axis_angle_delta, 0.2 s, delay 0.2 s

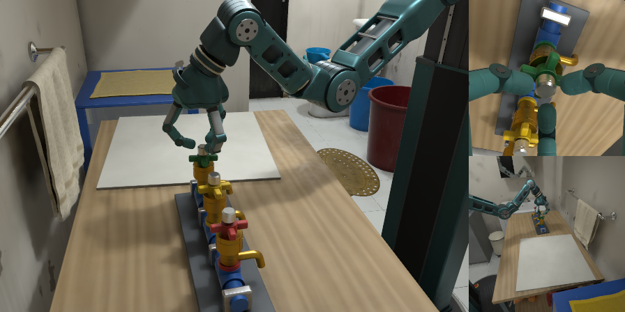R 639 -37 149, -2 0 -100, -86 50 2, 28, tips 0 -22 136, 19 11 136, -19 11 136. Base. Camera 968 602 504, -47 -75 -46, -85 53 0

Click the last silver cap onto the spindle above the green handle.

position: -5.0 0.3 3.6; rotation: -0.04 -1.00 0.04 5.7; gripper: 5.5; thumb: 0.0 -1.4 0.6; index: 1.4 0.8 0.9; middle: -1.5 0.9 0.9
base: 0.0 0.0 0.0
